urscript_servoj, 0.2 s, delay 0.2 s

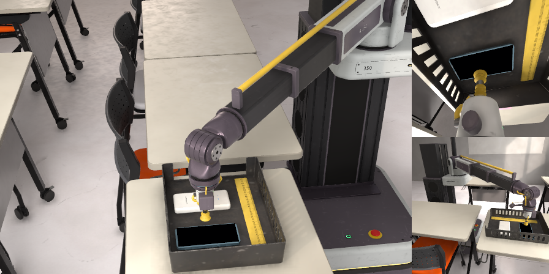R joints 44 84 197 201 0 -84 -44, 682 -603 777, 0 0 -100, 0 100 0, 40. Torso joints 556. Camera 1732 -702 1627, -85 8 -51, 11 99 -2
servoj([0.7613, 1.4730, 0.197, 0.201, -0.0002, -1.4730, -0.7611])
rq_move(0)
set_torso([0.556])

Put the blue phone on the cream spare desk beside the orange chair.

servoj([0.7572, 1.4544, 0.198, 0.202, 0.0000, -1.4545, -0.7571])
